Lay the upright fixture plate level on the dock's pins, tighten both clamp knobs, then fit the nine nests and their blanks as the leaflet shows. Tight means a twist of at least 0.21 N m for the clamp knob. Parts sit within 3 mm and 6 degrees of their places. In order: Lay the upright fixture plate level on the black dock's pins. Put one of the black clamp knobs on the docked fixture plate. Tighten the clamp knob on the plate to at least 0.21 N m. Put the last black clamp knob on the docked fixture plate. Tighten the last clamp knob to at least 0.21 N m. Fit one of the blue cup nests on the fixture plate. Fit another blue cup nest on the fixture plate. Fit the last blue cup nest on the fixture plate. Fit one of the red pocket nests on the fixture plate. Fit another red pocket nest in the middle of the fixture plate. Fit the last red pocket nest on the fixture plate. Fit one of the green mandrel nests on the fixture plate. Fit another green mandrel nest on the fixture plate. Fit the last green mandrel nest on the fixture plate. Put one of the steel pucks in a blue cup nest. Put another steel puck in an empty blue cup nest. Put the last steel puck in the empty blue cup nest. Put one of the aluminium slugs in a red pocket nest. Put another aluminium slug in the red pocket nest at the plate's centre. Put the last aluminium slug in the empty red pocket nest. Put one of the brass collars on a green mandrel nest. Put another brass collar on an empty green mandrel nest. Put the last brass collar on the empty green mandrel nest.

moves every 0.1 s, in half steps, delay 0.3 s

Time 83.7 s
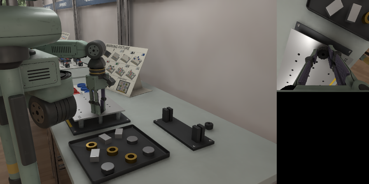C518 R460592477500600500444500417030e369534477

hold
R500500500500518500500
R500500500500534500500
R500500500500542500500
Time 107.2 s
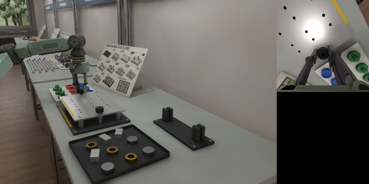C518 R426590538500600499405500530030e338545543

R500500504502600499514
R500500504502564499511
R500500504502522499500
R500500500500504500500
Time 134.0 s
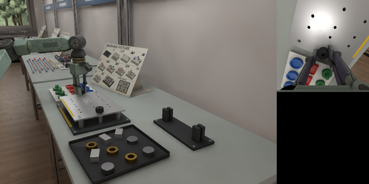C518 R426592538500600500440499420030e337540541

hold
hold
R498500501500502500514
R498500501500502500513
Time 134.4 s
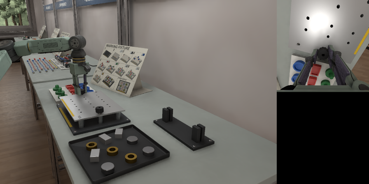C518 R427592538500600500429499430030e337541542

hold
hold
R500496500
R500478500
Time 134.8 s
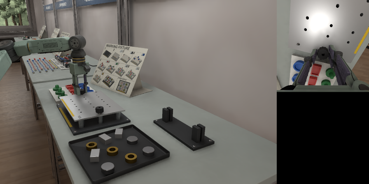C518 R426592538500600500429499430039e337541542

R501456502500498500500
R502446511500488500500
R500450521500478500525
R501470530500468500500
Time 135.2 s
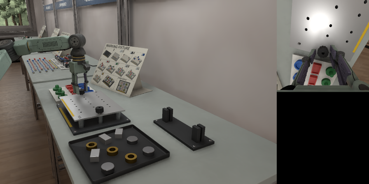C518 R426587539500600500429499430043e337539541

R503490533500464500500
R504500535500464500500
R503502533500466500500
R500500532502464499500
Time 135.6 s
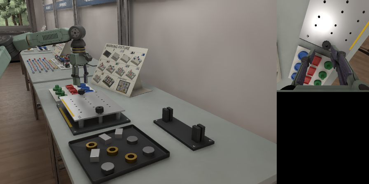C518 R427580544500600499446499416054e338535539

R501500534502464499500
R501500534500464500500
R503500533500464500500
R501500534501464502500
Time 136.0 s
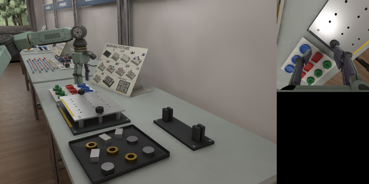C518 R427580551500600499470500405068e339534539

R501500534503464501500
R501500534502464499500
R501500534500464500500
R501500534500464500500
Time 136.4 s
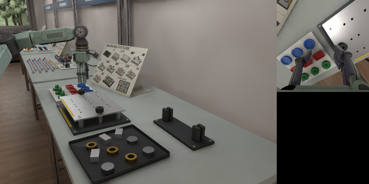C518 R427580558499600499493499400068e340533539

R503500533502464499500
R503500533502464499500
R502504531500466500500
R502522531500468500500
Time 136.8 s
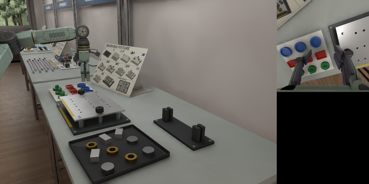C518 R428580566500600499524500403068e343531539

R501540525502474499500
R499546514502484499500
R500536504
R500520500
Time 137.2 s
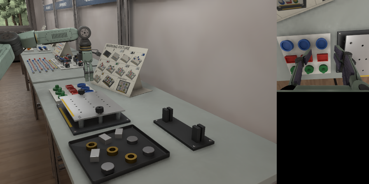C518 R428583572500600499544499410068e345532539

R500506500500500500500
hold
hold
R502516499
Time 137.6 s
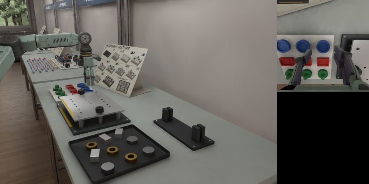C518 R428590573500600500548500413068e344535540

R502534499
R500546500
R500546500
R500538500
